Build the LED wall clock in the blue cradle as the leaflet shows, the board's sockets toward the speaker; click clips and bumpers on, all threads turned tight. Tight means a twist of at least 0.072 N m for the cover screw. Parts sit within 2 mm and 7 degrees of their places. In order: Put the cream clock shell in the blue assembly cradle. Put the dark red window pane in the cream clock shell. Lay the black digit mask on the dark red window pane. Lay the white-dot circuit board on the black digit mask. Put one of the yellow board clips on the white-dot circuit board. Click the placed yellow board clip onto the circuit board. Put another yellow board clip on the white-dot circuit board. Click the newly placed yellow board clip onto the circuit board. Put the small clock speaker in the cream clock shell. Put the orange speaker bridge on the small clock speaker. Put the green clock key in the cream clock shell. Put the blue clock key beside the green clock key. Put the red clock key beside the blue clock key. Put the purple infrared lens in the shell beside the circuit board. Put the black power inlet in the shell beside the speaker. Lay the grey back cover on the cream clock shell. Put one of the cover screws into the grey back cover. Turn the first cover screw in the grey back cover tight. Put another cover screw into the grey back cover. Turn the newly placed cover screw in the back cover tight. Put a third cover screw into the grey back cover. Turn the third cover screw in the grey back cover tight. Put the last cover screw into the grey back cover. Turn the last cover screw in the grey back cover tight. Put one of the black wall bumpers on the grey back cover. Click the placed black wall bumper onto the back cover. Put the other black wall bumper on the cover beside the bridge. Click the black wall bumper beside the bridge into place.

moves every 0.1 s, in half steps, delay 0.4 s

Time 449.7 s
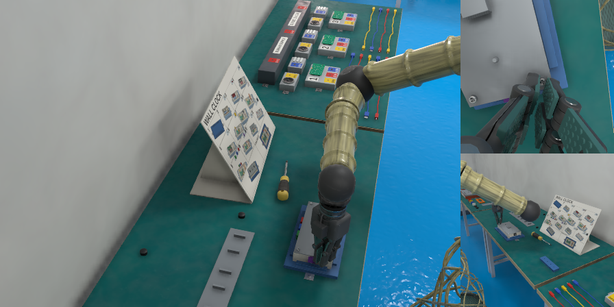C536 R560762503498600500558501419008e593704619

R506502514501606501500e550558483
R509502514501606501500e551560479
R512502511501606501500e554560473
R513502509501606501500e556562467
R514502505501606501500e559562461
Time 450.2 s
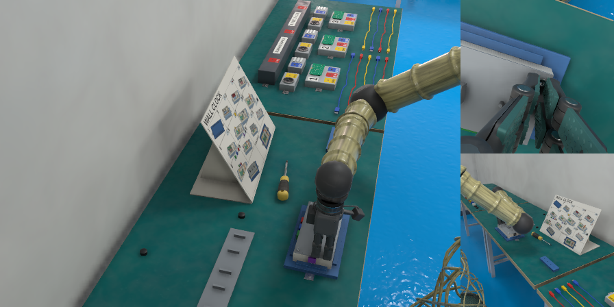C536 R559761507499600501463501407008e605719617

R516502503501602501500e546548466
R514502499501596501500e514512494
R513502498501578501500e499496504
R506502500500542500500e500498500
hold
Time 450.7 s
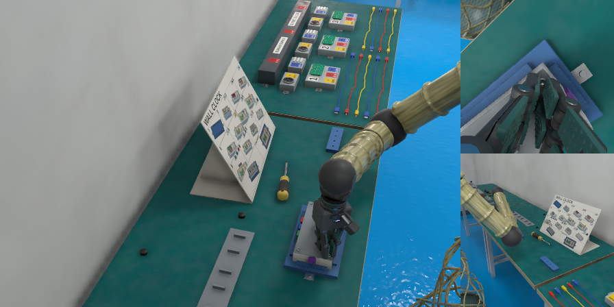C536 R563761510500600502402500480008e620736610

R500502500
hold
hold
R500500500
R500500500501500499510
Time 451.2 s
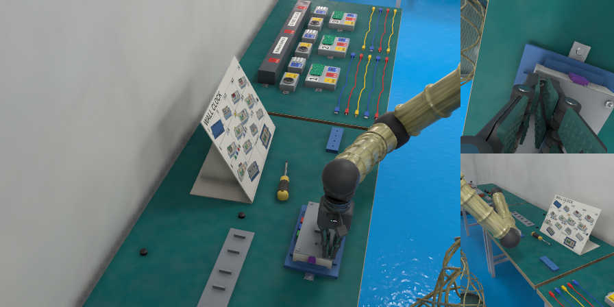C536 R565761510501600502403500525008e622737609

R500500500501500499508
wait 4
R499488499
R495476503501498501523e479482511
R476478518499500501500e477474523
R455490538e485474529
